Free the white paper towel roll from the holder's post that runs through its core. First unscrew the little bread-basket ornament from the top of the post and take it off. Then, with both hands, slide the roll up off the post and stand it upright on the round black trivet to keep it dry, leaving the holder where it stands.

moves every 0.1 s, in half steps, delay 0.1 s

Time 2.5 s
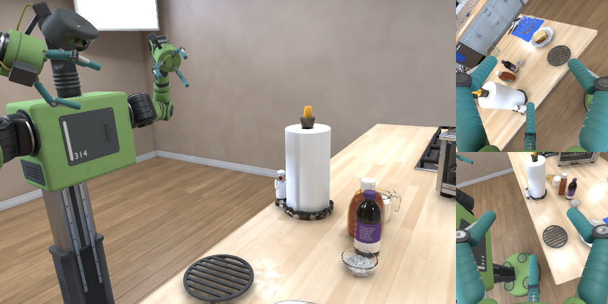C516 R428507418570542558572463441102e374546358 L458510516538544418408509462102e424548592

hold
R500494500 L500494500
R500482500e500482500 L500482500e500482500
R500462500e500462500 L500462500e502462500
R500444500e502444500 L500444500e502444500
R500432500e504432500 L500432500e504432502
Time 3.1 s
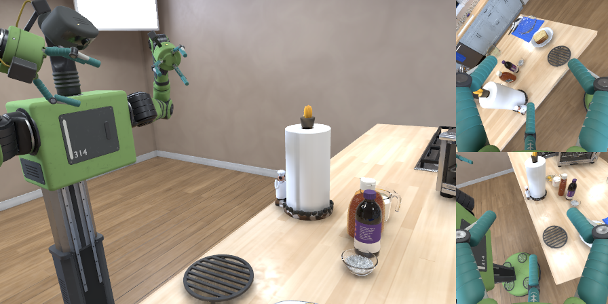C516 R428503417570542558572463441102e375541358 L458507516538544418408509462102e424543592

R500440500e502440500 L500440500e502440500
R500440500e502440500 L500440500e502442500
R500448500e498448500 L500448500e498450500
R500458500e496458500 L500460500e494460498
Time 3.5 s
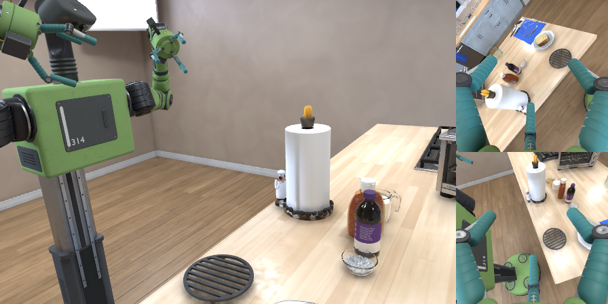C516 R428494418570542558572463441102e375534358 L458498516538544418408509462102e425536592

L500478500
hold
hold
hold
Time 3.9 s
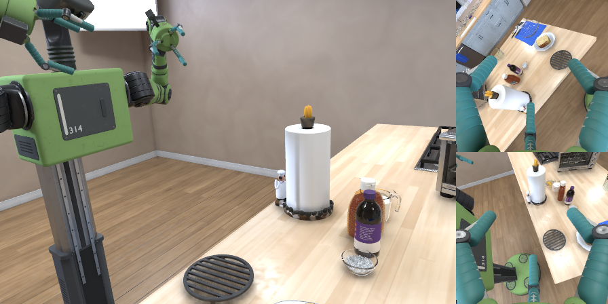C516 R428489418570542558572463441102e375528358 L458493516538544418408509462102e424531592

L532512500512508496500
L562528500524518494500
L590540500534526490500
L604546500538530490500
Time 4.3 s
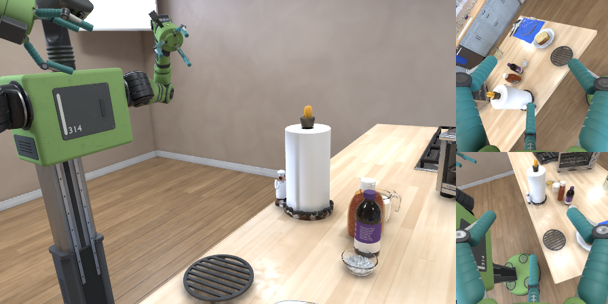C516 R427489418570542558572463441102e375528358 L462495516535548420406513468102e427530592

L608548500538530490500
L606548502540530490500
L604548502540530488500
R498500500 L602548502540530488500
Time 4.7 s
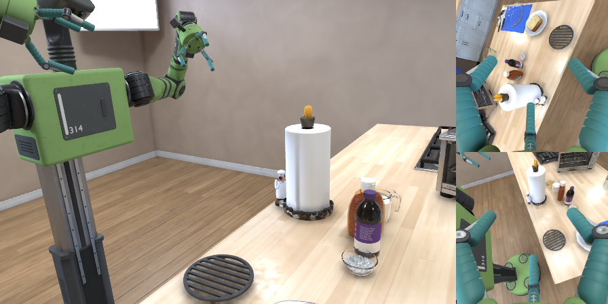C516 R428489418570542558572463441102e375528358 L481503517523565427403524490102e442523590

L604548502540530488500
L606548502540528488500
L608548502540528488500
L608548504540528486500
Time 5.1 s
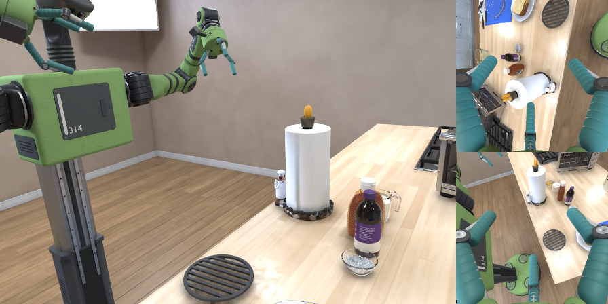C516 R428489418570542558572463441102e375528358 L498511517516578439405530512102e455518585

L606548504540530486500
L606546504540530486500
L606546504540530488500
L606546502540530488500
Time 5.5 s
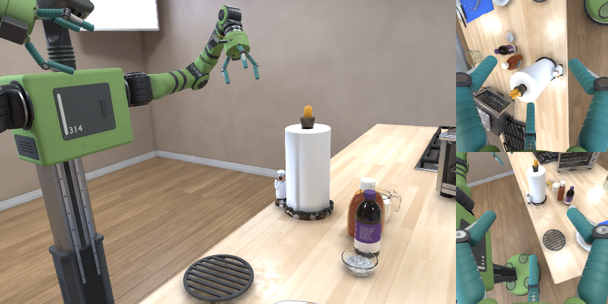C516 R428489418570542558572463441102e375528358 L515518518513588455411531535102e468516577

L608546502540530488500
L608546504540530488500
L608546504540528488500
L606546504540528486500e556492430
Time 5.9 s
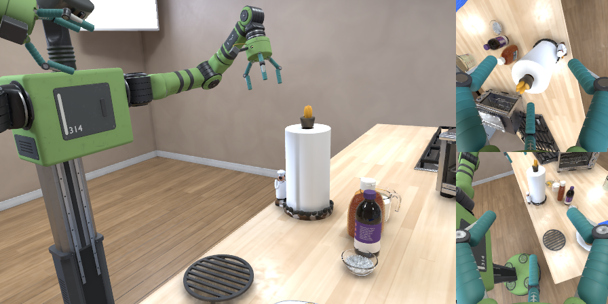C516 R428489418570542558572463441102e375528358 L532525518512595472421526555102e480515566

L606544504540530486500
L606542506540530486500
L604540506540528486500
L594536504536526488500
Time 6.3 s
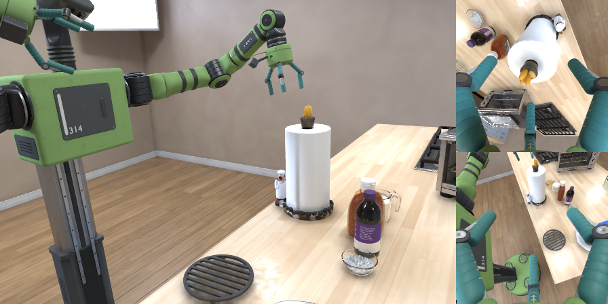C516 R428489418570542558572463441102e375528358 L548533519515598490433517572102e488514554

L568526502526518490500
hold
hold
hold
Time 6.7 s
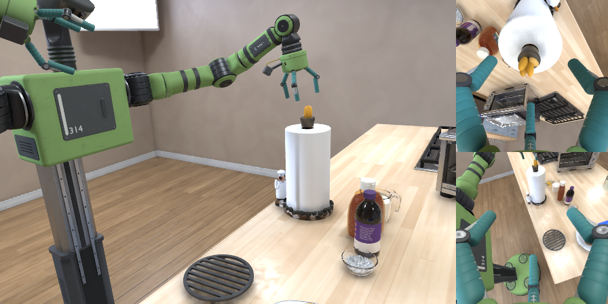C516 R428489417570542558572463441102e375528358 L557536519518598500439511579102e492513548

hold
L500500502
hold
hold
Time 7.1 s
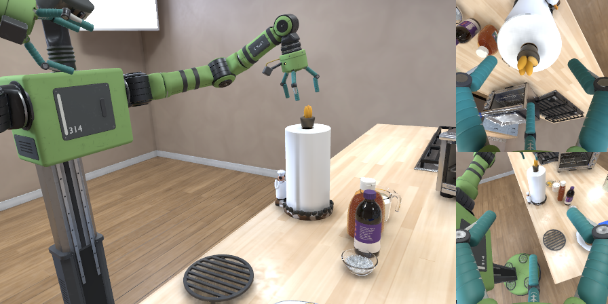C516 R428489418570542558572463441102e375528358 L556536519519598500439512579102e491513548

L502502500
L502500500
hold
hold
hold
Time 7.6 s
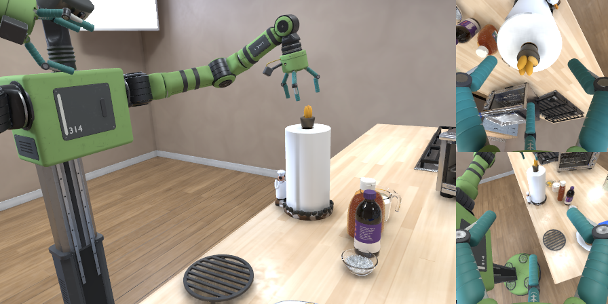C516 R428489418570542558572463441102e375528358 L557536519519598500439512578102e491513548

L510522496500500510500
L518544494500500522500
L524568492500500528500
L524578492500500528475
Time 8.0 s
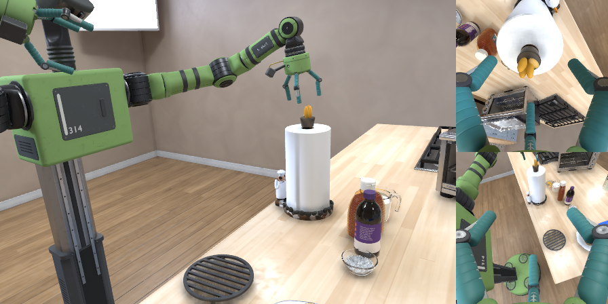C516 R428489418570542558572463441102e375528358 L559541519510599500438506578102e494513542

L520578494500500522500
L512570498500500514500
L506556500
L500544502500500502500
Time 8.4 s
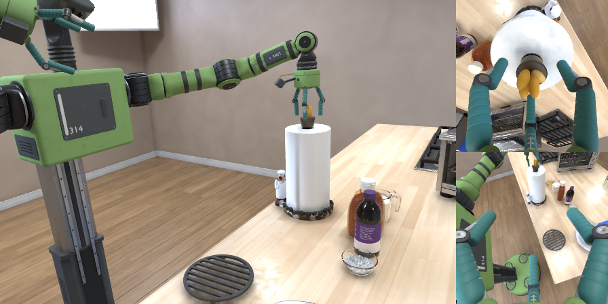C516 R428489417570542558572463441102e375528358 L562552518500600500438500578077e496514536

L500528500
L500514500
hold
L500500500500500500460
